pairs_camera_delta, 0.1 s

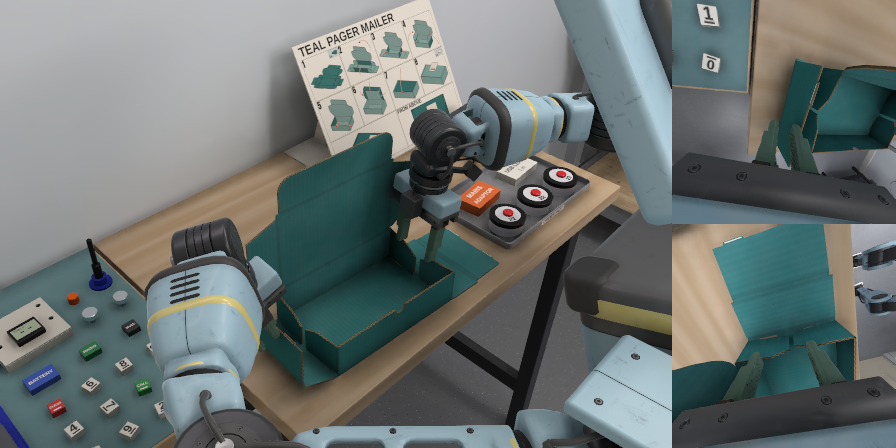R 139 34 1174, -9 80 59, 63 50 -59, 59. L -102 160 970, 24 61 76, 72 -64 29, 17. Base. Camera 824, 1 -79 -62

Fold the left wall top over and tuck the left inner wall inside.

R: position x=+1 y=+7 z=+6 rotation rx=-0.5 ry=+0.3 rz=-0.8 grip=-1 | L: position x=+18 y=-12 z=+12 rotation rx=+0.0 ry=+0.3 rz=-0.4 grip=+22 | base forward=+0 left=+0 turn_left=+0.0
